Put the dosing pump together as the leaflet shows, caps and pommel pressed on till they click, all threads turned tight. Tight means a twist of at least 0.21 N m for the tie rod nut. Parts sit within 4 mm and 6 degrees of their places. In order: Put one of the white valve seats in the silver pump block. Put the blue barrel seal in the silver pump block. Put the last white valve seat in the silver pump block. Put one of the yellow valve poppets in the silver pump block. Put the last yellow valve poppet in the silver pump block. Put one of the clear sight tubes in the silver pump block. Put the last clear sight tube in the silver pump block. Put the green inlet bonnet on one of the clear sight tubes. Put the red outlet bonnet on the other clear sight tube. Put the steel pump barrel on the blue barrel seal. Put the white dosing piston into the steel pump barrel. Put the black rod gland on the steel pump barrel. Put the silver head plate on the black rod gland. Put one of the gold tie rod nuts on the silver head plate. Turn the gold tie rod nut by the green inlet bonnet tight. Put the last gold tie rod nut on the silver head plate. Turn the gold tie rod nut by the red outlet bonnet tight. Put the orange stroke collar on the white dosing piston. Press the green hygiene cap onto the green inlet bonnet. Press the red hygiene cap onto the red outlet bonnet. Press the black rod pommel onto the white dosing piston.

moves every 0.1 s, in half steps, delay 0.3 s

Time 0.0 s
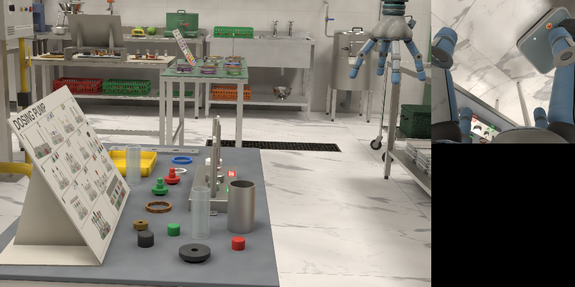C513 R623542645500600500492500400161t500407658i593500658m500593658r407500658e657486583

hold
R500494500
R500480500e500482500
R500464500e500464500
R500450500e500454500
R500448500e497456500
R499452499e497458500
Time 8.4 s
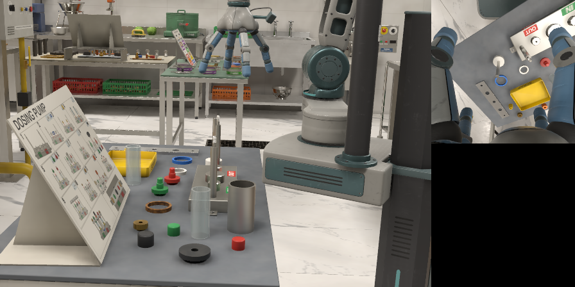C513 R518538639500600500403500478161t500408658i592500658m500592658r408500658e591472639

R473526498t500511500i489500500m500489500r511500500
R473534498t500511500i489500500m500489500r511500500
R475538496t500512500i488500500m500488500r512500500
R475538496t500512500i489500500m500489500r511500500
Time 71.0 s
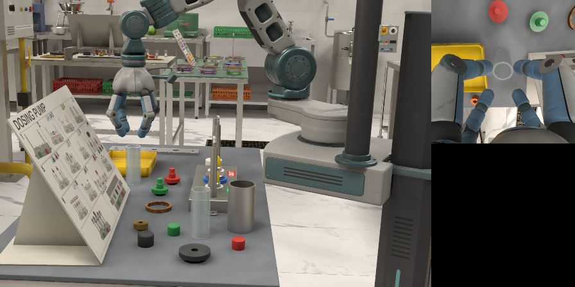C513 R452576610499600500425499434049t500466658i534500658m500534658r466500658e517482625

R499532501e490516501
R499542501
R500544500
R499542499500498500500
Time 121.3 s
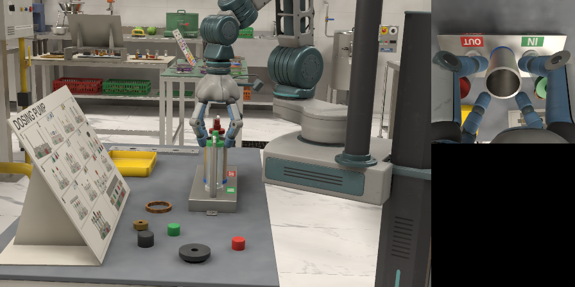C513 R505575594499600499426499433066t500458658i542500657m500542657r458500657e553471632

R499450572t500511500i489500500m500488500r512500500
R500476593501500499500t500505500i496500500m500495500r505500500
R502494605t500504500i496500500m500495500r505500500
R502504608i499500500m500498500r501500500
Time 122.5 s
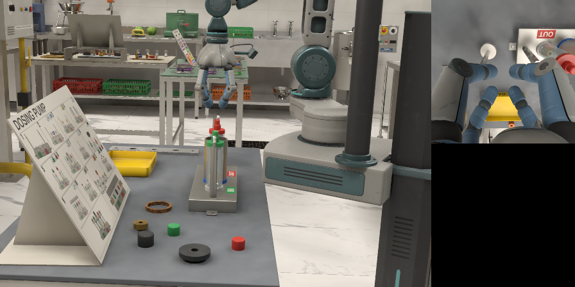C513 R505563644500600499426500433031t500475657i526500657m500525657r475500657e572471639

R501502516
R501500504
R500500500
hold
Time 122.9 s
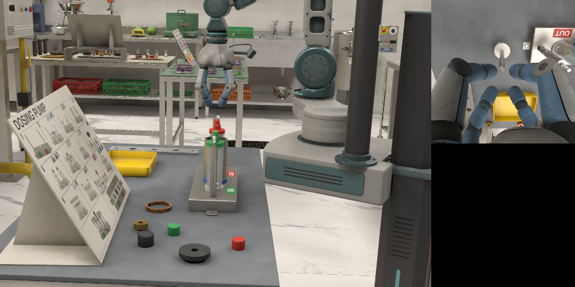C513 R505564653500600500426500433031t500475658i526500658m500525657r475500657e570471639

hold
R500502500
R500510500
R500520500
R500532500
R499540499
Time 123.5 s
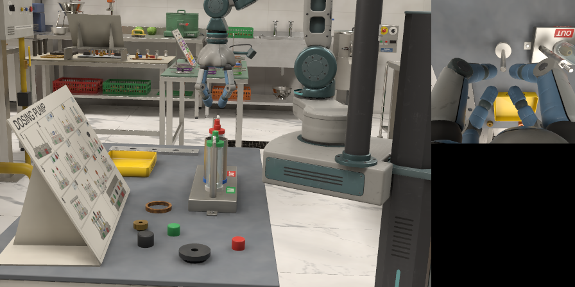C513 R505564653500600500426500433031t500475658i526500658m500525657r475500657e570471639

R501542499
R500538500
R500530500
R500520500
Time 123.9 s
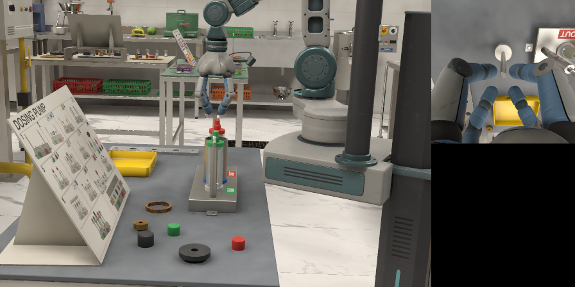C513 R505570653500600500426500433031t500475658i526500658m500525657r475500657e567471640

R501510499
R500504500
hold
Rt500505500i495500500m500495500r505500500
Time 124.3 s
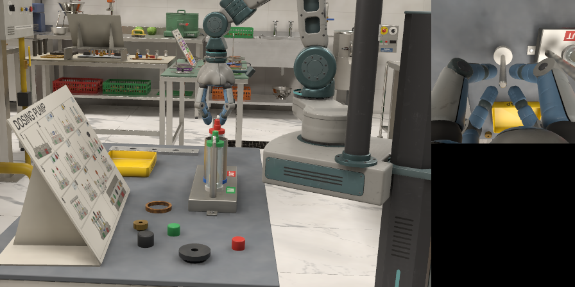C513 R505577652500600500426500433031t500475658i526500658m500525657r475500657e563471641

hold
Rt500505500i495500500m500495500
Rt500505500i494500500m500495500r505500500
Rt500505500i495500500m500495500r505500500
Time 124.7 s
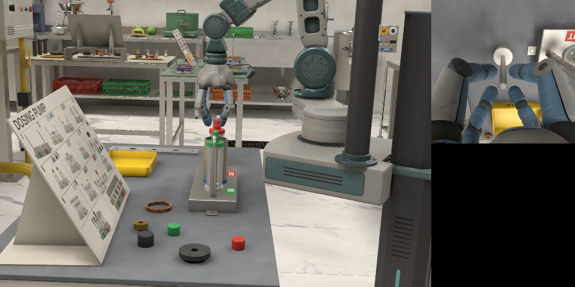C513 R505578652500600500426500433027t500477658i524500658m500523657r477500657e563471641

Rt500505500i494500500m500495500r505500500
Rt500505500i494500500m500495500r505500500
Rt500505500i494500500m500495500r505500500
Ri494500500m500495500r505500500
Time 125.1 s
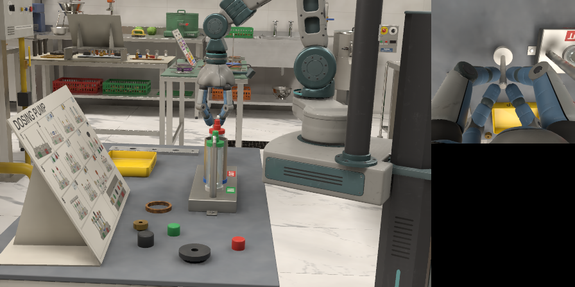C513 R505578652500600500426500433015t500483658i517500658m500517658r482500657e563471641

Rt500503498i495500497m500496498r504500498
R500500500t500509495i487500492m500488493r512500493
Rt500514491i479500486m500480487r520500487
Rt500515491i477500485m500478486r522500486
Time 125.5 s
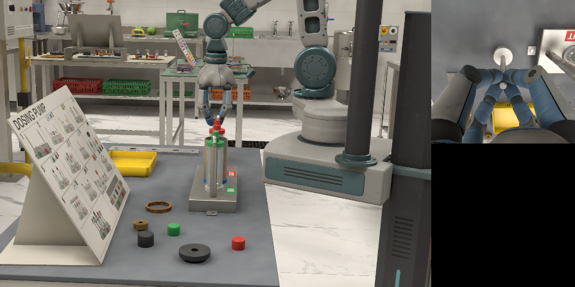C513 R505578652500600500426500433009t500486659i514500659m500514658r486500658e563471641

Ri478500486
Rt500510495i484500491m500485491r514500492
hold
hold
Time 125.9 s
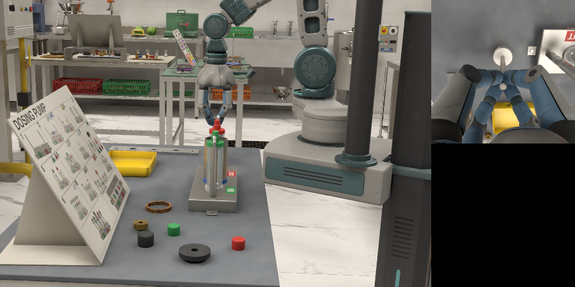C513 R505578652500600500426500433006t500488657i512500657m500513657r487500657e563471641

hold
hold
R500498500
hold
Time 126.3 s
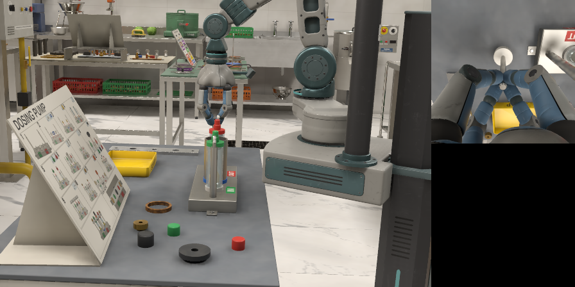C513 R505578652500600500426500433007t500487657i512500657m500513657r487500657e563471641

hold
R500486500
R500472500
R500456500
R500440500m500484491r516500491
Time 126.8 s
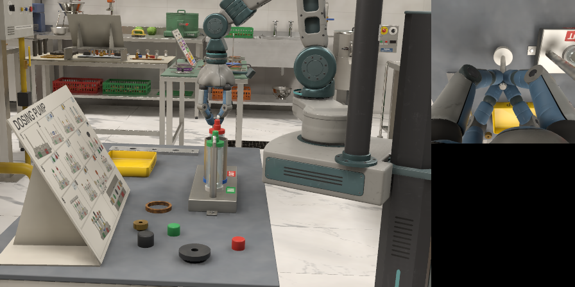C513 R505577653500600500426500433007t500487657i512500657m500513657r487500657e564471641

R499424499t500512493i481500489m500482489r518500489
R500412500t500513493i479500488m500480488r520500488
R500402500t500514492i478500486m500479487r521500487
R500396497
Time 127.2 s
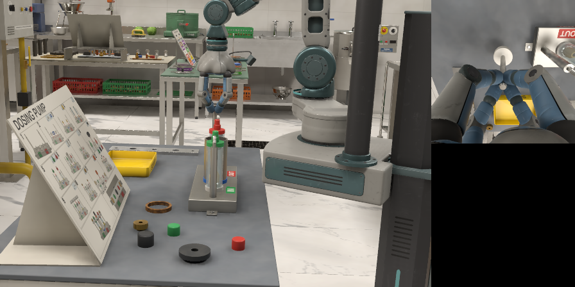C513 R505564652499600500426500433007t500487657i512500657m500513657r487500657e570471639

R499396484
R498400469
R498418442
R500440418
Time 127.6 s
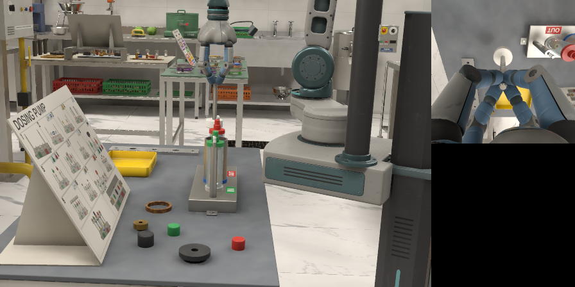C513 R505543651499600500426500433006t500488657i512500657m500513657r487500657e576471638

R499466402500500497500e492502515
R498486395e481500521
R499496391
R501496390
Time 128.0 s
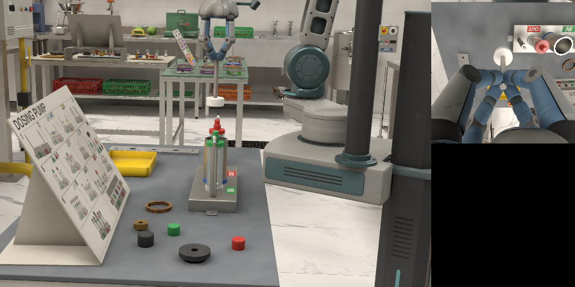C513 R505529636499600500426500433006t500488657i512500657m500513657r487500657e577472639

R501496390
R501496392
R500504401e455506493
R500516415e464504487
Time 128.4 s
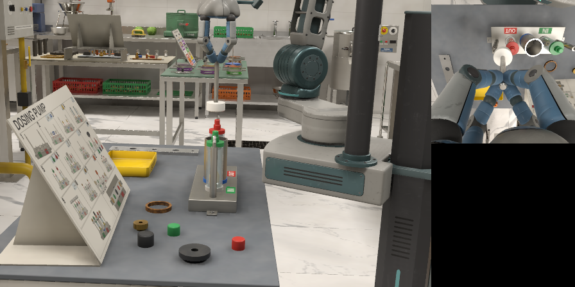C513 R505530613500600501425501433006t500488657i512500657m500513657r487500657e569472642

R502530446e476504489
R502542473
R499542490
R499530499
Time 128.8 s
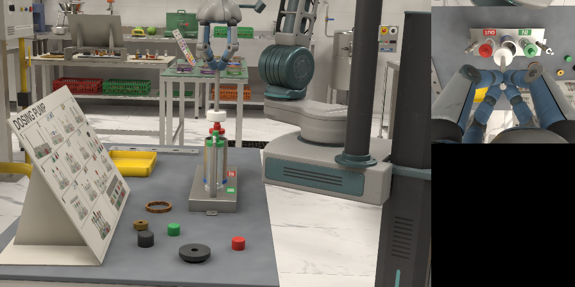C513 R505534595500600501426501433006t500488657i512500657m500513657r487500657e561473640

R500514500
hold
hold
hold
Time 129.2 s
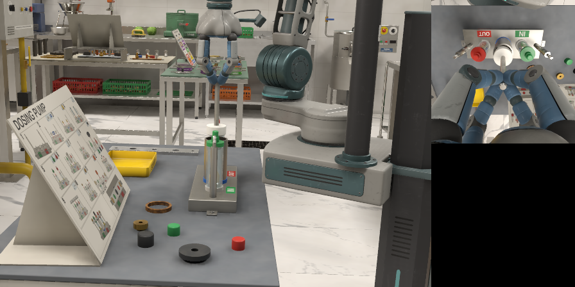C513 R505541594500600501425501433006t500488657i512500657m500513657r487500657e560472639

R500500500
R500502500
R499506501
R499508501
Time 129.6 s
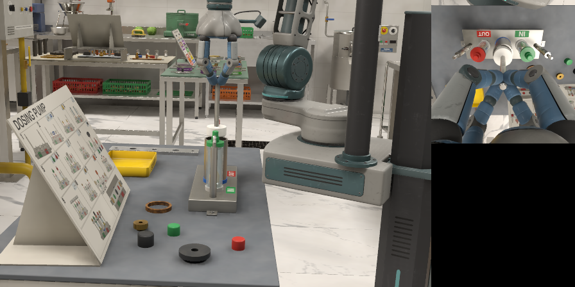C513 R505541594500600500426500433006t500488657i512500657m500513657r487500657e561473639

R500508500
R501508499
R500508500
R501506501
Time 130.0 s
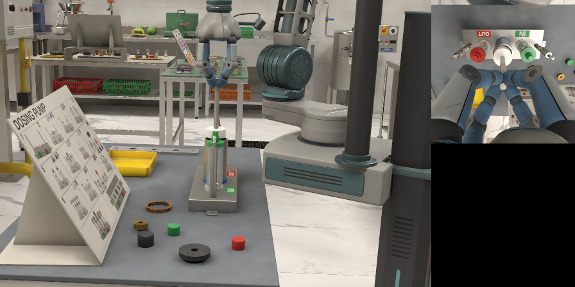C513 R505543594500600500426501433006t500488657i512500657m500513657r487500657e560472639

R501506501
R500504500
hold
R500500500
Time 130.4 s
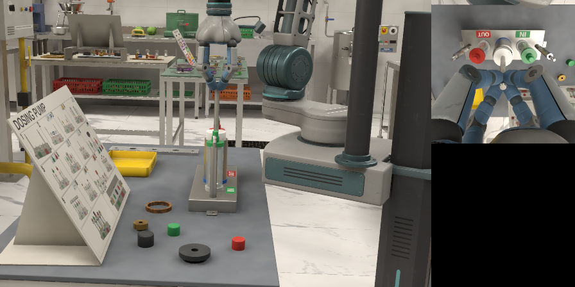C513 R505544594500600500426501433006t500488657i512500657m500513657r487500657e560472639

hold
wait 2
R500508500
R500520500
R500534500
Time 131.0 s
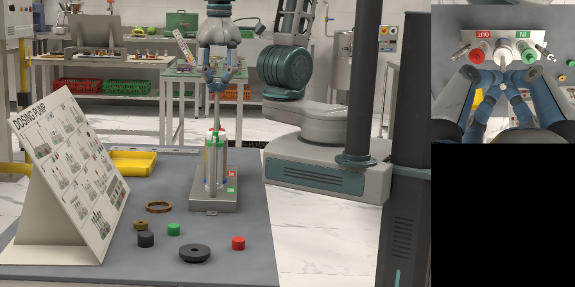C513 R505545594500600500426500433006t500488657i512500657m500513657r487500657e560472639

R500544500
R500550500
R500552500
R500548500
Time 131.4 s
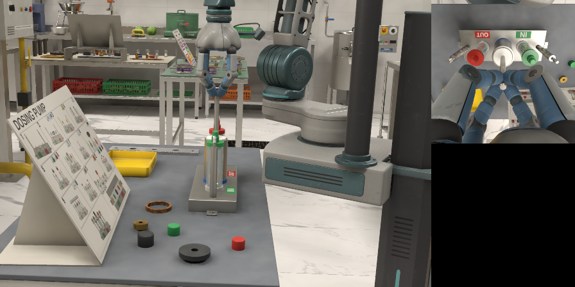C513 R505550594500600500426501433006t500488657i512500657m500513657r487500657e559472638

R500542500
R500530500
R500520500
R500508500
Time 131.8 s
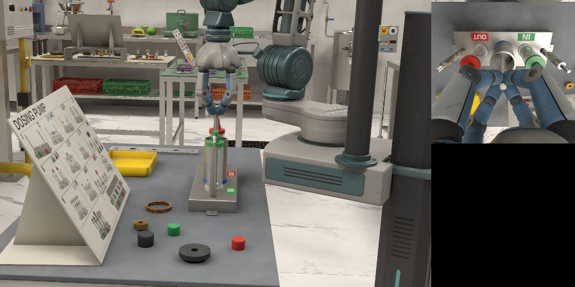C513 R505561594501600501426501433006t500488657i512500657m500513657r487500657e557472636

hold
hold
R500500500t500507497i489500494m500489494r511500494
Rt500501500i499500500m500501500r499500500
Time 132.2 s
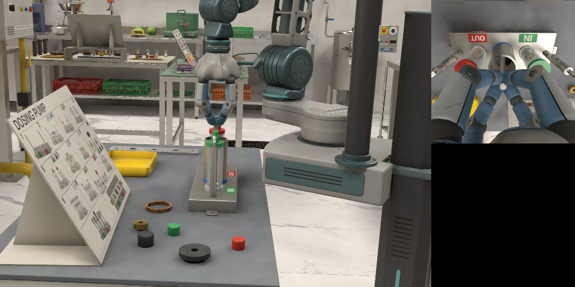C513 R504565594500600500426501433006t500488657i512500657m500513657r487500657e556471636

Rt500498500i502500500m500502500r498500500
Rt500496500i504500500m500504500r496500500
Rt500489499i511500499m500510499r490500499
Rt500489500i511500500m500510500r490500500
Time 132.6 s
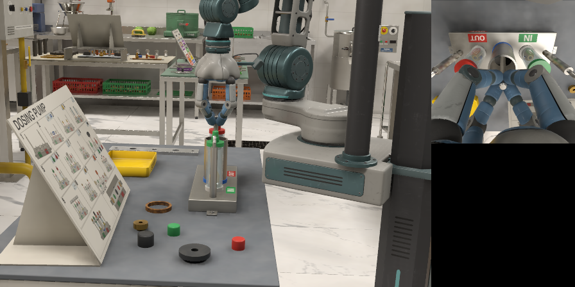C513 R505565594500600500426501433009t500486658i514500658m500515657r485500657e556471636

Rt500493500i508500500m500507500r493500500
hold
R500494500t500489500i511500500m500512500r489500500
R500482500t500481500i520500500m500520500r480500500
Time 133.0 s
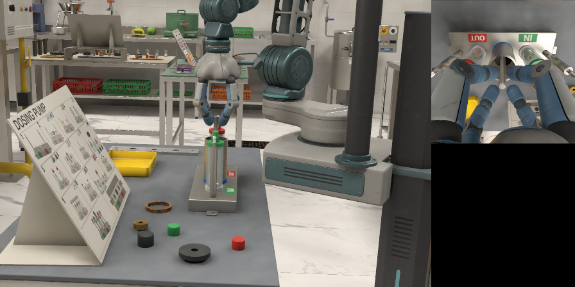C513 R504565594500600500426500433029t500475657i524500657m500524657r476500657e556471636

R500464497i518500500
R500450492r488500500
R498454472
R494474440t500499500
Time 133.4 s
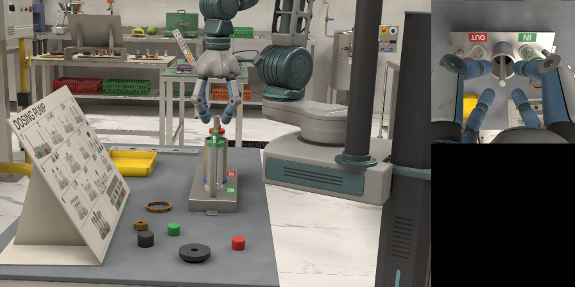C513 R505563594500600500426500433055t500462657i536500658m500536657r464500657e557471636

R490498413
R488516399
R489526395
R489530395499500501500
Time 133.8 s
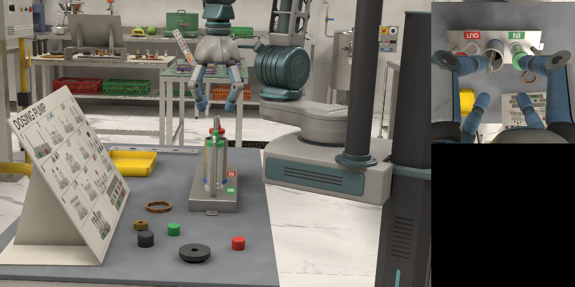C513 R503555583500600501425501433069t500456657i544500658m500544657r456500657e551471633

R488532396
R488532396
R489530395
R489530395
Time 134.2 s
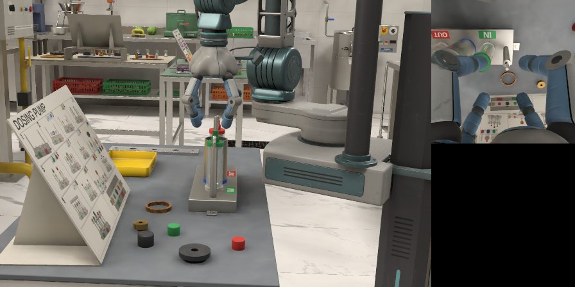C513 R501561560500600501425501433069t500456657i544500658m500544657r456500657e538471617

R488530396
R488530396
R488530396
R487532395
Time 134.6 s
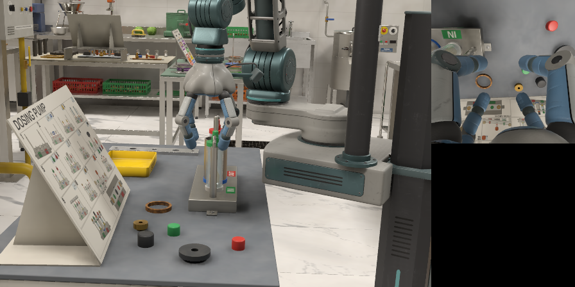C513 R499568538500600501426501433069t500456657i544500658m500544657r456500657e528474597

R487532395
R488532396
R489540406
R490554425
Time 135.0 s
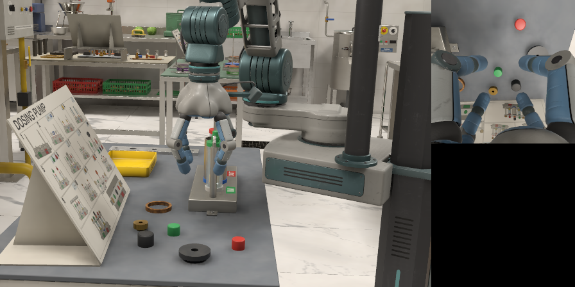C513 R496574516501600501426501433069t500456657i544500658m500544657r456500657e522480576

R492562447
R495564474
R496554493
R499540501
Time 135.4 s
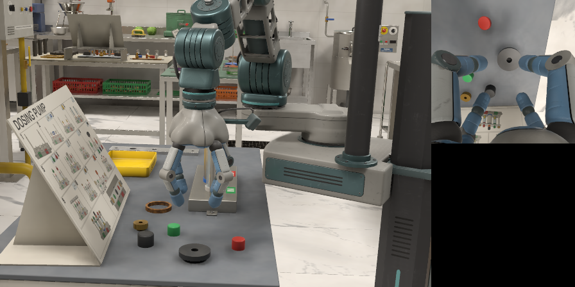C513 R495585499500600501426501433069t500456657i544500658m500544657r456500657e518488559

R499524501
hold
hold
hold
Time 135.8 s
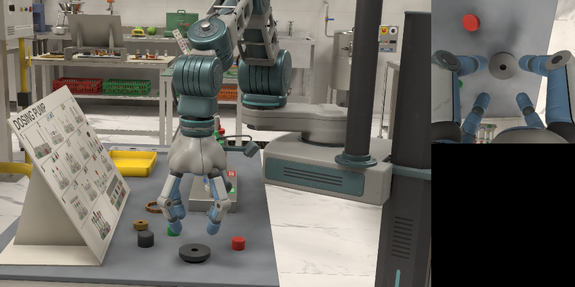C513 R494594498500600501426500433069t500456657i544500658m500544657r456500657e516492555

hold
R500510500
R500522500
R500534500
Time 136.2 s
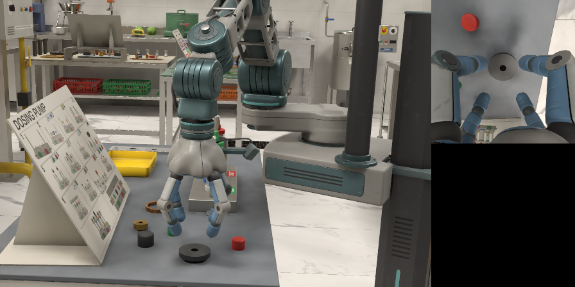C513 R494594498500600500426500433069t500456657i544500658m500544657r456500657e516492555

R500540500
R501542501499500501500e497522494
R501540501
R499532501
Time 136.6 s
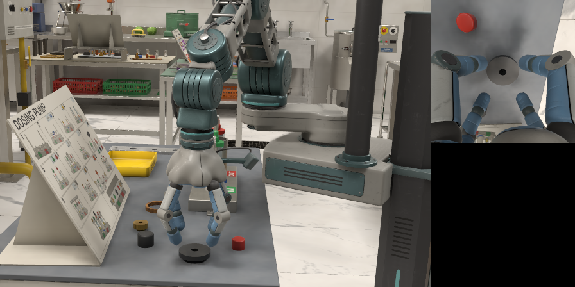C513 R494601498500600500426500433069t500456657i544500658m500544657r456500657e515494553

R500522500
R500510500
hold
hold
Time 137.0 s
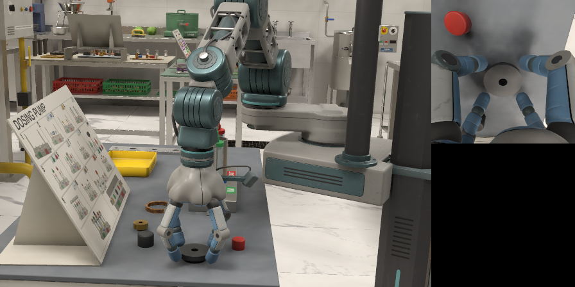C513 R494608498499600500425500433069t500456657i544500658m500544657r456500657e515498552

Rt500505500i495500500m500496500r504500500
hold
Ri495500500m500496500r504500500
Rt500505500i495500500m500496500r504500500
Ri495500500m500496500r504500500
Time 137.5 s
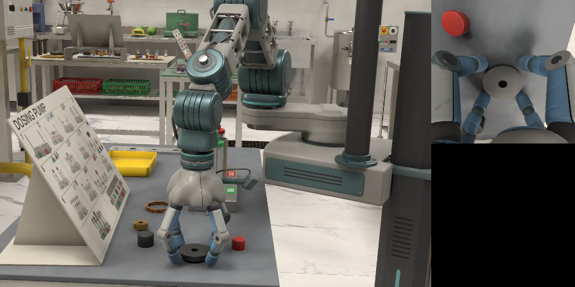C513 R494608498499600500426499433063t500460657i541500658m500542657r458500657e515498551

Rt500505500i495500500m500496500r504500500
Rt500501500i499500500m500500501r500500501
Rt500505498i492500497m500493498r507500498
Rt500509496i485500494m500486495r514500495
Rt500512496i480500493m500480493r519500493
hold
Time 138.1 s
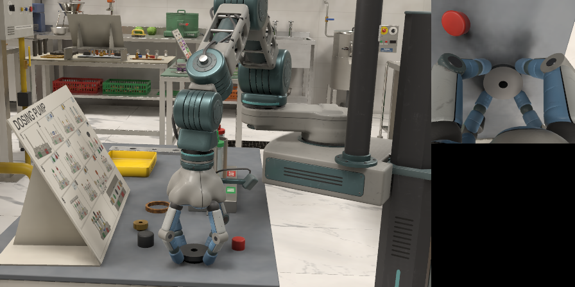C513 R494608498499600500426499433057t500463658i537500658m500539658r461500658e515498551

hold
R500488500m500482494
R500474500
R501456501
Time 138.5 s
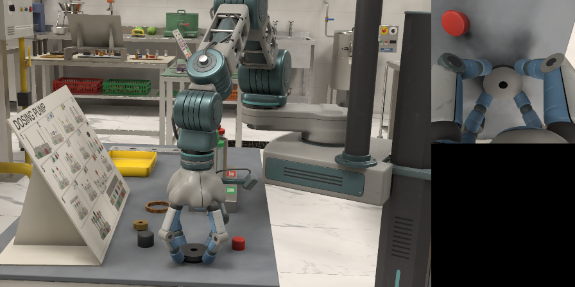C513 R494608498499600500426499433053t500465657i535500657m500537657r463500657e515498551

R501442504
R501426513
R503418527
R505418550
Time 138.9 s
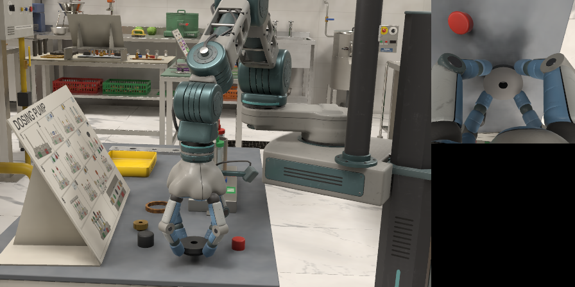C513 R494602498499600500426499433053t500465657i535500657m500537657r463500657e516494555

R509426571
R511440588
R512452595
R511458599
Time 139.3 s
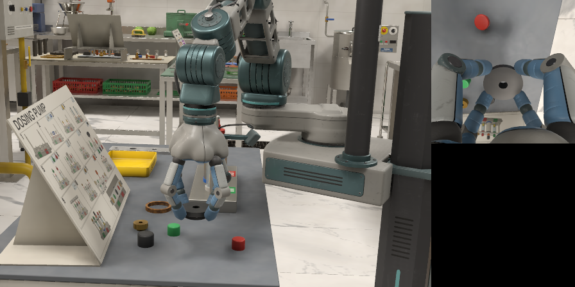C513 R495585506499600499426499433053t500465657i535500657m500537657r463500657e520484568

R512460601
R512460601
R512460601
R512460601
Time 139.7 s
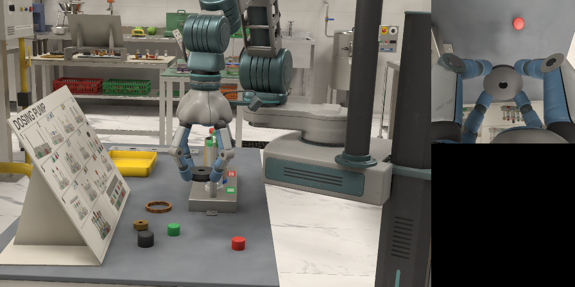C513 R497574526499600499425498433053t500465657i535500657m500537657r463500657e525476588

R512460601
R512460601
R512460601
R512460601
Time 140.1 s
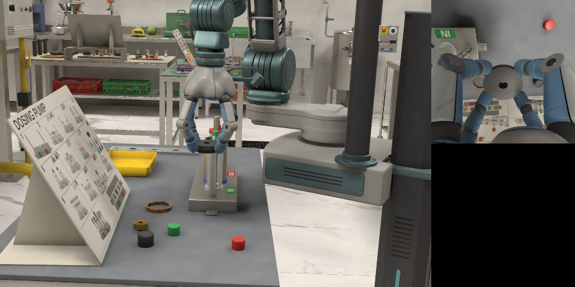C513 R500566547499600499426498433053t500465657i535500657m500537657r463500657e534472609

R512460601
R512460601
R511462599
R511472594
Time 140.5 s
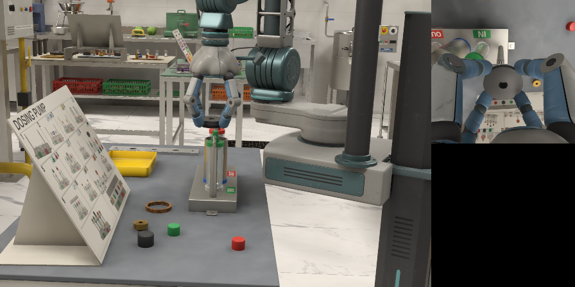C513 R502557569499600499426498433053t500465657i535500657m500537657r463500657e545471627

R510486584
R507514557
R503538530
R498540510
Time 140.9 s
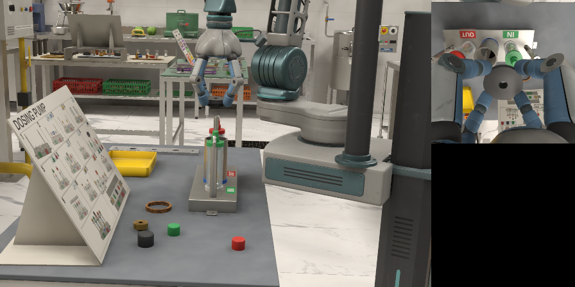C513 R505550589499600499426498433053t500465657i535500657m500537657r463500657e559473639

R500528503
R500514500
hold
R500500500
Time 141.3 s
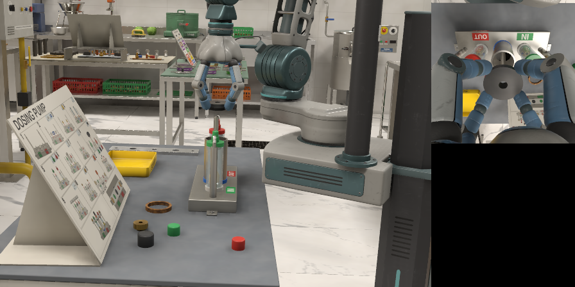C513 R505557595500600500426499433053t500465657i535500657m500537657r463500657e560473639

hold
hold
R499502499
R499504499
R499508499
